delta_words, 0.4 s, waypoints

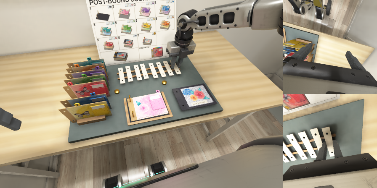R 170 426 482, 0 100 0, 98 0 21, 21. L -324 251 87, 0 100 0, -96 0 -26, 110. Base. Head -15 54. Camera 1251, 0 81 58, 100 0 0

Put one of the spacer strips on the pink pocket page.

R left 61 up 46 near 72 close 21 L right 0 B500500500 E501500
